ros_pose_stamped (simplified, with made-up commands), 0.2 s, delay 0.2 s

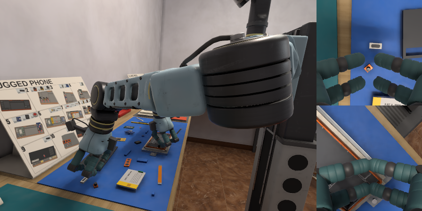R 330 59 22, -18 -17 -97, -70 71 1, 0, tips 19 -5 109, 19 6 109, -19 6 109, -19 -5 108. L 496 330 39, 26 1 -97, 3 -100 0, 10, tips 19 13 109, 19 -13 109, -19 -13 109, -19 13 109. Base. Camera 238 708 326, 20 -96 -21, -97 -21 6
right_pose: {position: {x: 0.3301, y: 0.0587, z: 0.0225}, orientation: {x: 0.379, y: -0.917, z: 0.045, w: 0.117}}
right_gripper: {position: 0.0000}
right_thumb: {thumb_x: 0.0186, thumb_y: -0.0053, thumb_z: 0.1086}
right_index: {index_x: 0.0186, index_y: 0.0058, index_z: 0.1089}
right_middle: {middle_x: -0.0186, middle_y: 0.0058, middle_z: 0.1091}
right_ring: {ring_x: -0.0186, ring_y: -0.0050, ring_z: 0.1083}
left_pose: {position: {x: 0.4960, y: 0.3304, z: 0.0392}, orientation: {x: -0.991, y: -0.017, z: -0.131, w: 0.001}}
left_gripper: {position: 0.0099}
left_thumb: {thumb_x: 0.0186, thumb_y: 0.0132, thumb_z: 0.1090}
left_index: {index_x: 0.0186, index_y: -0.0129, index_z: 0.1091}
left_middle: {middle_x: -0.0186, middle_y: -0.0129, middle_z: 0.1091}
left_ring: {ring_x: -0.0186, ring_y: 0.0133, ring_z: 0.1089}
base: {forward: 0.0000, left: 0.0000, turn_left: 0.000}

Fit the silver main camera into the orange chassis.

right_pose: {position: {x: 0.3307, y: 0.0590, z: 0.0164}, orientation: {x: 0.378, y: -0.917, z: 0.045, w: 0.118}}
right_thumb: {thumb_x: 0.0186, thumb_y: -0.0008, thumb_z: 0.1056}
right_index: {index_x: 0.0186, index_y: -0.0011, index_z: 0.1040}
right_middle: {middle_x: -0.0186, middle_y: -0.0013, middle_z: 0.1040}
right_ring: {ring_x: -0.0186, ring_y: 0.0017, ring_z: 0.1041}
left_pose: {position: {x: 0.4963, y: 0.3307, z: 0.0388}, orientation: {x: -0.991, y: -0.017, z: -0.130, w: 0.001}}
left_thumb: {thumb_x: 0.0186, thumb_y: 0.0134, thumb_z: 0.1091}
left_index: {index_x: 0.0186, index_y: -0.0135, index_z: 0.1090}
left_middle: {middle_x: -0.0186, middle_y: -0.0135, middle_z: 0.1090}
left_ring: {ring_x: -0.0186, ring_y: 0.0138, ring_z: 0.1090}
